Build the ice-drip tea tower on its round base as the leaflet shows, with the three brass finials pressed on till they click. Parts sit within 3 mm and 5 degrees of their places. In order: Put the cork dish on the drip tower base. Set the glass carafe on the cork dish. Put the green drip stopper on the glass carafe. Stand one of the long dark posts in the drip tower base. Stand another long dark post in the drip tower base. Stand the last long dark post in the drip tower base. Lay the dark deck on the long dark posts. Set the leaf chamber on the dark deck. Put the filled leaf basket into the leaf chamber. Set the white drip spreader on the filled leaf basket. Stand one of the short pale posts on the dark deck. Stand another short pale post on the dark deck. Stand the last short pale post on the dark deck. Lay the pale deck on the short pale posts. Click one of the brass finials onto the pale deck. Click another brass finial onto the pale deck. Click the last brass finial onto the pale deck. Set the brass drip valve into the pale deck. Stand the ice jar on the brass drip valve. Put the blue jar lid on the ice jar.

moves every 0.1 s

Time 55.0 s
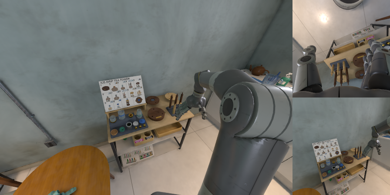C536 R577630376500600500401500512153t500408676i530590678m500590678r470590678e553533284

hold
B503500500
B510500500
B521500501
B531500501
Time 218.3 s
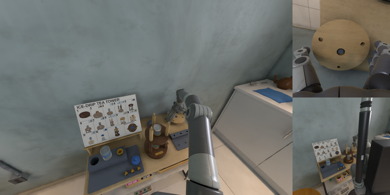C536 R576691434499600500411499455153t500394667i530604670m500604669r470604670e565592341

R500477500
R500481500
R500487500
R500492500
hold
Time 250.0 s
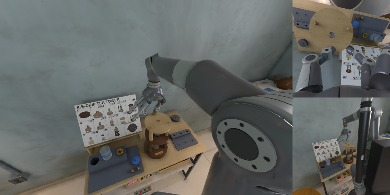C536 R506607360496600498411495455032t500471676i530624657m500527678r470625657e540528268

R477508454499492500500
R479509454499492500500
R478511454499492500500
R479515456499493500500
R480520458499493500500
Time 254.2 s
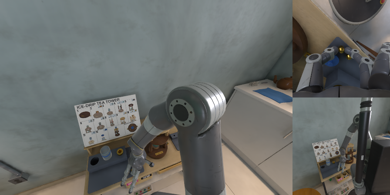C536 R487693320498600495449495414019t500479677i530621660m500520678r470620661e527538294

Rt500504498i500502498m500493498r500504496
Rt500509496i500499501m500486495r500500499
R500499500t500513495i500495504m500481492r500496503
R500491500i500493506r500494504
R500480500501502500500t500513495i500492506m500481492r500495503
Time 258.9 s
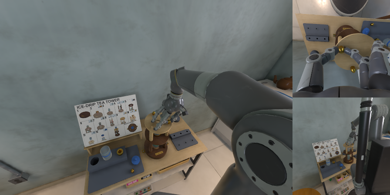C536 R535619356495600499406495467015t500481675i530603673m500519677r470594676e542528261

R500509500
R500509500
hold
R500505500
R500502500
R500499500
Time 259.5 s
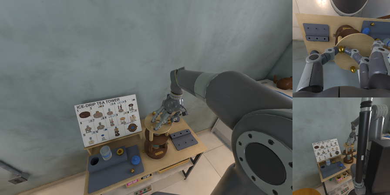C536 R535619356495600499406495467015t500481675i530603673m500518677r470594676e542528261

R500497499
R500497500
R500497500
hold
hold
hold
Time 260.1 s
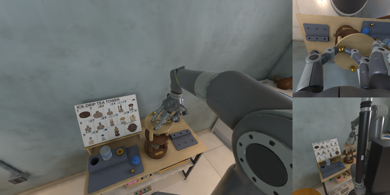C536 R535618356495600499406495467015t500481675i530603673m500518677r470594676e542527261

R500501500
R500502500
hold
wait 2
Rt500510496i500502499m500484494
Rt500499500i500501500m500499500
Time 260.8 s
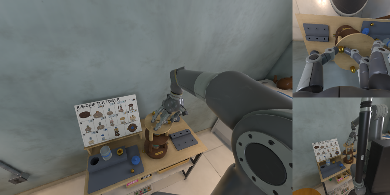C536 R535619356495600499406495467016t500480675i530603673m500519677r470594676e542527261

Rt500499500m500501500
Rt500498500m500502500
Rt500497500i500499501m500503500
Rt500494500i500506496m500506500r500509496
Rt500494500i500513491m500506500r500517491
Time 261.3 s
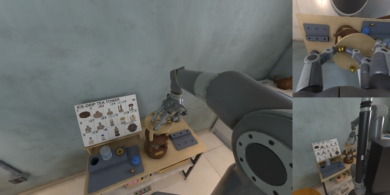C536 R535618356495600499406495467027t500475676i530606671m500524678r470599674e542527261

Ri500515489m500504500r500517490
Ri500514489r500516489
Ri500509492r500514490
R500499500t500499500i500506495r500510492
Rr500506495
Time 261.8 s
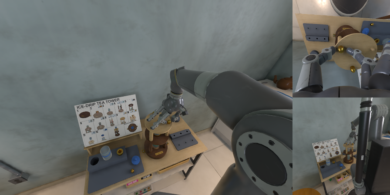C536 R535618356495600499406495467032t500471676i530624658m500527678r470622660e542527261

R500494500500498500500
R500485499500495500500
R495475496500491500500r500505496
R486467490500487500500i500500499
R474472483500484500500r500503497
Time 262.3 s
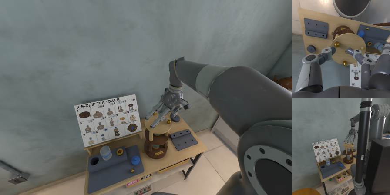C536 R531606353495600498412495452033t500471676i530623658m500527678r470624657e541527257

R463488475499482499500i500501499
R457504471499482499500
R457513471499482500500
R458516472499482501500
R458517472500482501500
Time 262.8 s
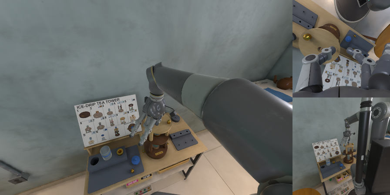C536 R507610337497600496435495424033t500471676i530625657m500527678r470624657e539527247

R457517471500482501500
R458517471500482500500
R459520473500482500500
R462525474499482501500
R467533477499482501500
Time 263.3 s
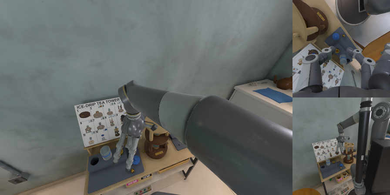C536 R485623322499600495465495406033t500471676i530625657m500527678r470625657e539527246

R473541482500482501500
R480547487500481501500
R489550493500481501500
R495552497500482501500
R499554499500482501500
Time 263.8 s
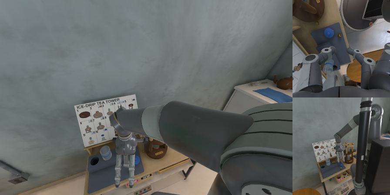C536 R477650317501600495501495400033t500471676i530625657m500527678r470625657e535528259

R500555501500482501500
R501554501500482501500
R501552501501483501500e490511543
R501550501501483501500
R501541501500486501500
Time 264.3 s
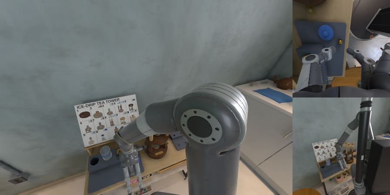C536 R477679317503600494534494406033t500471676i530625657m500527678r470625657e529533283

R501528500500491501500
R501515500501495501500
R501507501
hold
R500501500500500500500
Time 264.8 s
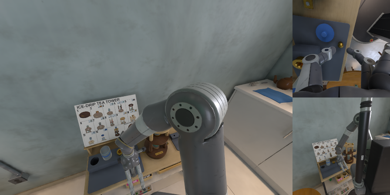C536 R477685317502600495540495409033t500471676i530625657m500527678r470625657e526537291

hold
hold
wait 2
R501508500t500501500m500498500
R502516499t500504499i500496503m500493498r500496503
R501517499t500501500i500499500m500498500r500500501
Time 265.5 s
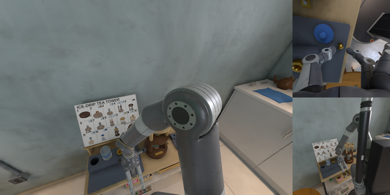C536 R477689317502600495540494409030t500472676i530624658m500525677r470623658e525538294

R500513499t500505499i500497502m500494499r500498502
R500509500t500500501i500503498m500503501r500503498
R500505500
hold
Rt500499500
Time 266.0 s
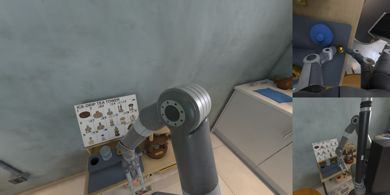C536 R477693316502600495540494409029t500473676i530625657m500525678r470625657e522540297

hold
hold
Rt500505500m500496500
hold
Rt500505500m500496500
Rt500500499m500496500
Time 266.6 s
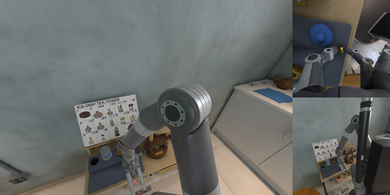C536 R477693316502600495540495409022t500477676i530625657m500521678r470625657e522540297

Rt500499500m500496501
Rm500496500
Rt500503500m500497499
Rt500508498i500497503m500491496r500497503
Rt500512496i500493506m500484493r500492506
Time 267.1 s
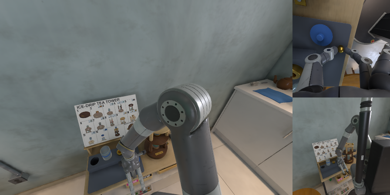C536 R477693316502600495540495409017t500478676i530623658m500518678r470624658e522540297

Rt500512496i500491508m500483493r500491508
R500495500500501500500t500513496i500492506m500482493r500492506
R501486500500503500500i500492506r500492506
R501474500500506500500i500493505r500492506
R500461500500510500500r500492505
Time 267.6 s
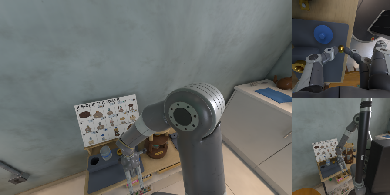C536 R478685316502600495534495406016t500479676i530607671m500518677r470610668e526537292

R500453500500513500500r500492505
R500449500500515500500
R500448500499516500500i500502499r500494503
R500447500499516500500
R501447501499515499500
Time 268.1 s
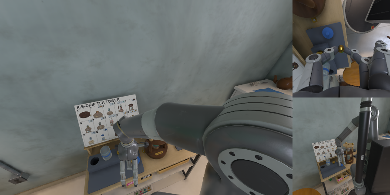C536 R478656316500600495505495400016t500479676i530607671m500518677r470600674e534529266

R501447502499515499500r500496502
R505449506499516500500
R510450510500516500500r500496502
R516452516499516499500
R521457522499516499500
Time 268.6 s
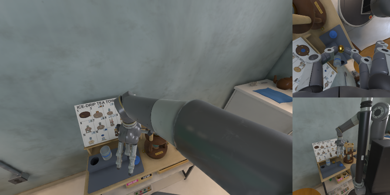C536 R483628322498600495475495403016t500479676i530608670m500518677r470596676e538527249

R526463527499516500500
R530467530500515500500
R532471532500515499500
R532474533499516499500
R532479533500516499500
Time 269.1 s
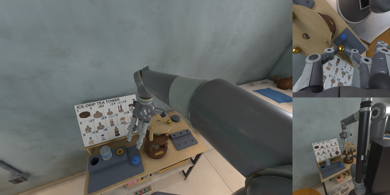C536 R500611339497600496447494415016t500479676i530608670m500518677r470596676e538527250

R531487531500514499500
R523497522500511499500
R511508511500508500500
R503511503501504500500
R500507500
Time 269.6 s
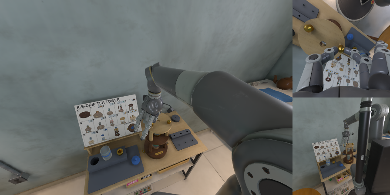C536 R508612347496600496435495425016t500479676i530608670m500518677r470596676e539527256

hold
R500501500
hold
hold
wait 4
R501503500t500518492m500474489
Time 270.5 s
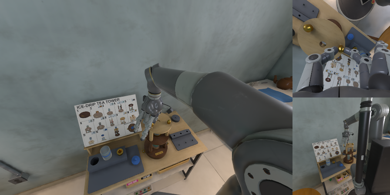C536 R508613347496600497435495424016t500479676i530608670m500518677r470596676e539527256

R501507500t500520491m500471487
R501508500t500521491m500470486r500499500
R500506500
R500506500
R500507500
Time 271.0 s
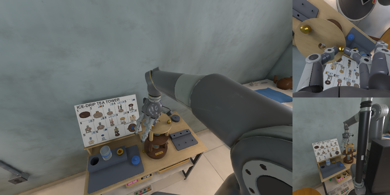C536 R508617347496600496435495424015t500480675i530608670m500518677r470595676e539527257

R500507500
R500507500
R500507500
R500509500
R500509500
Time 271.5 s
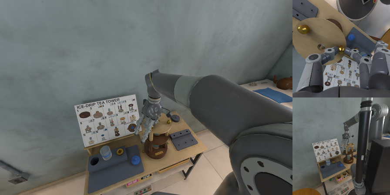C536 R508619347496600497435495424015t500480675i530608670m500518677r470595676e539527258

hold
R500505499
R500502499
R500499500
R500497500
hold
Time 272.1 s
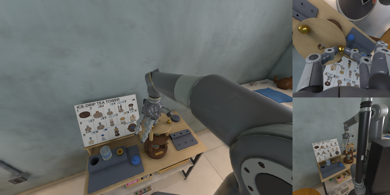C536 R508618347496600496435495424015t500480675i530608670m500518678r470595676e539527257

R500497500
hold
hold
hold
R500501499
R500502499
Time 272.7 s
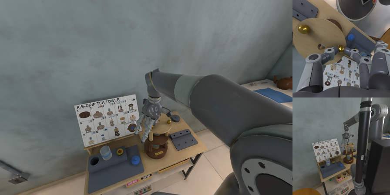C536 R508618347496600496435495424015t500480675i530608670m500518678r470595676e539527257

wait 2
Rt500515494m500476490
Rt500505498m500492497
R501499500t500499500m500501500
Rt500498500m500502500
Rt500497500m500503500
Rt500496500m500503500
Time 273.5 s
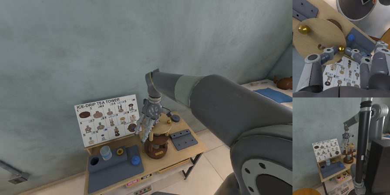C536 R508618347496600496435495424022t500477675i530608670m500522678r470595676e539527257

Rt500488500i500508494m500512500r500515492
Rt500484500i500512491m500516500r500517491
Ri500512490r500516490
Ri500509493r500516489
Rt500496500i500505496r500513490
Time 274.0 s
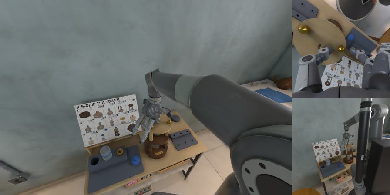C536 R508618347496600496435495424053t500461676i530619662m500537678r470619662e539527257

Rr500509493
Ri500504496r500503497
R500499500r500504496
R499497500i500502498r500503497
R499491500500499500500r500504496
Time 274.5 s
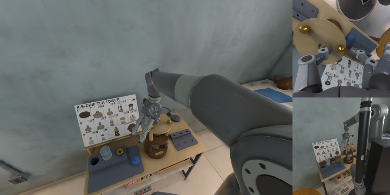C536 R508617347496600496435495424055t500460676i530624657m500538678r470622660e539527257

R497484500500498500500
R487478498500496499500
R474478497500494499500r500503497
R463494497500493500500
R457512496500493500500
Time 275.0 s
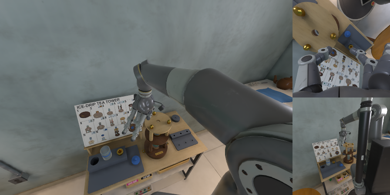C536 R495610346497600497443496418055t500460676i530625657m500538678r470621660e538527259

R455522496500493500500
R455524495500493500500r500503497
R456524495500493501500
R456524496500493501500
R458527496501493501500r500503497
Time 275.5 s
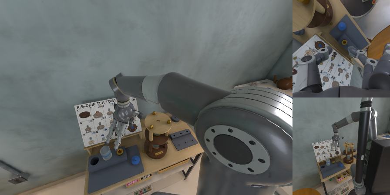C536 R470623343499600496454496411055t500460676i530625657m500538678r470620661e534530272

R461531496501493501500
R466536496501493501500r500503497
R472541498501493501500r500503497
R480545498500492501500r500503497
R487548498500493501500r500507494
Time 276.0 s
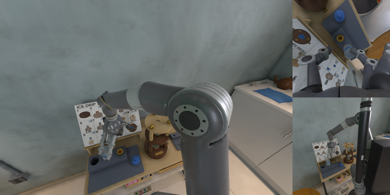C536 R454646342500600495467496406055t500460676i530625657m500538678r470617663e527535288

R494550500501493501500
R498550500501493501500r500508493
R500548500501493501500r500503497
R501543500501494501500
R502531500501496501500
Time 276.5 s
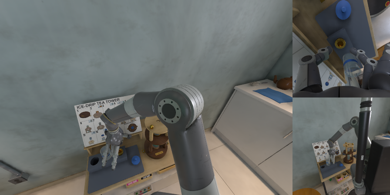C536 R453671341500600496479496402055t500460676i530625657m500538678r470625657e521543301

R502518500501498500500
R501509500500498500500
R500505500
hold
R501500500
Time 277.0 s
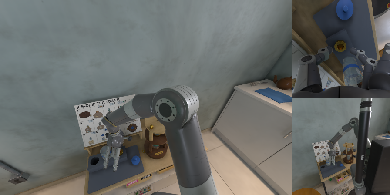C536 R453675341500600496481496402055t500460676i530625657m500538678r470625657e520545304

hold
hold
hold
R500507500
R500513499
R500514500
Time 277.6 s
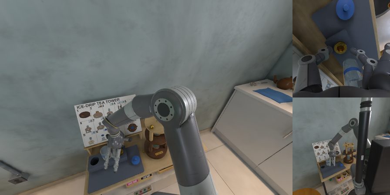C536 R453679341500600496481496402055t500460676i530625657m500538678r470625657e519546305

R500511500
R501507500
R501503500
hold
R500501500
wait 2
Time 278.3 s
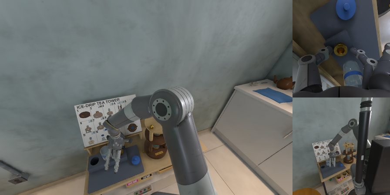C536 R453681342500600497481497402055t500460676i530625657m500538678r470625657e518547307

Rt500504500m500495500
hold
Rt500504500m500495500
R500501499500500500500t500504500m500495500
Rt500504500m500495500
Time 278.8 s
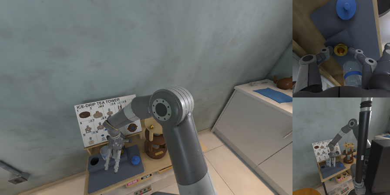C536 R453682342500600497481497402045t500464676i530625657m500531678r470625657e518547306

Rt500504500m500495500
Rt500501500m500495500
Rt500502500m500496499r500499501
Rt500506499i500495504m500490497r500495504
Rt500511497i500493506m500484494r500493506
R501496500t500512497i500493506m500483495r500492506
R501487499t500513497i500492506r500492506
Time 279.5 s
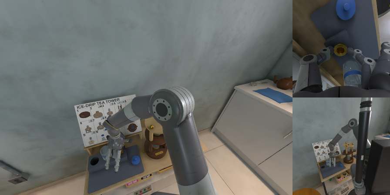C536 R454680341500600497481497402039t500465675i530618663m500527678r470617663e518547306

R500477500i500492506r500492506
R500470500i500492505m500483495r500492505
R500465500500503500500i500492505r500492505
R500459500500508500500t500511497i500492505r500492505
R500453500499511500500i500492505r500492505
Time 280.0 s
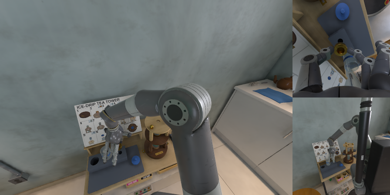C536 R454661341499600497473497404039t500466675i530606671m500528678r470605671e523540297

R500449500499512500500i500492505r500492505
R502447501500513500500i500492504r500492504
R506446502500514499500
R513448504499514499500
R521451506499513500500i500497501r500498501
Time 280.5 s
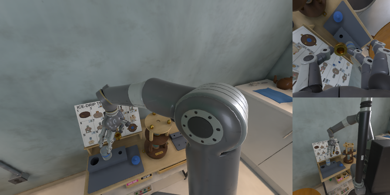C536 R458632342498600497450497414039t500466675i530596676m500528678r470596676e529533283

R529456508500513500500
R536461510500513499500
R541467512499514499500
R545471513499514499500
R547474513500514499500
